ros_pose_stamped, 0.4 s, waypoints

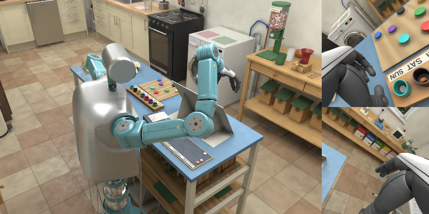R 489 -231 487, 0 0 -100, 100 0 0, 96, tips 15 -12 123, 21 106 124, 4 106 125. L 318 764 94, 0 -1 -100, -90 -43 0, 12, tips 17 -28 107, 18 -66 108, 6 -43 74. Base. Camera -134 -1122 1090, 29 79 -55, 94 -35 0
right_pose: {position: {x: 0.4887, y: -0.2307, z: 0.4874}, orientation: {x: -0.707, y: -0.707, z: 0.000, w: 0.001}}
right_gripper: {position: 0.0960}
right_thumb: {thumb_x: 0.0150, thumb_y: -0.0120, thumb_z: 0.1231}
right_index: {index_x: 0.0212, index_y: 0.1056, index_z: 0.1243}
right_middle: {middle_x: 0.0040, middle_y: 0.1063, middle_z: 0.1253}
left_pose: {position: {x: 0.3178, y: 0.7645, z: 0.0941}, orientation: {x: 0.844, y: -0.536, z: 0.001, w: 0.003}}
left_gripper: {position: 0.0122}
left_thumb: {thumb_x: 0.0172, thumb_y: -0.0276, thumb_z: 0.1066}
left_index: {index_x: 0.0175, index_y: -0.0664, index_z: 0.1076}
left_middle: {middle_x: 0.0064, middle_y: -0.0432, middle_z: 0.0739}
base: {forward: 0.0000, left: 0.0000, turn_left: 0.000}

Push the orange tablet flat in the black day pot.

right_pose: {position: {x: 0.4888, y: -0.2306, z: 0.4874}, orientation: {x: -0.707, y: -0.707, z: 0.000, w: 0.001}}
left_pose: {position: {x: 0.3182, y: 0.7664, z: 0.0967}, orientation: {x: 0.844, y: -0.536, z: 0.001, w: 0.002}}
left_gripper: {position: 0.0123}
left_thumb: {thumb_x: 0.0171, thumb_y: -0.0276, thumb_z: 0.1066}
left_index: {index_x: 0.0175, index_y: -0.0663, index_z: 0.1075}
left_middle: {middle_x: 0.0064, middle_y: -0.0433, middle_z: 0.0733}
